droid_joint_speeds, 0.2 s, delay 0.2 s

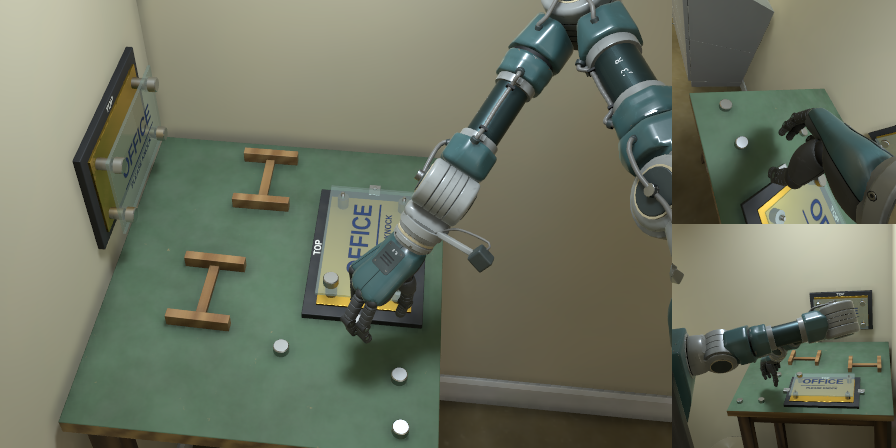R joints 25 100 -57 132 51 -27 34, 370 -297 932, 0 -1 -100, 93 38 -1, 52, tips 15 13 124, 24 80 125, 6 80 125, -10 40 66, -21 39 60. Torso joints 748. Base. Camera 597 399 1919, -15 -67 -73, -98 21 1

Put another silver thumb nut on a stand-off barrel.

[-0.12, -0.26, 0.28, -0.11, 1.35, -0.38, -2.11, 0.46, 0.000, 0.000, 0.000, 0.000, 0.000, 0.000, 0.000, 0.000, 0.000, 0.000, 0.000, 0.000, 0.000, 0.000, 0.000, 0.000, 0.000, 0.000, 0.00]
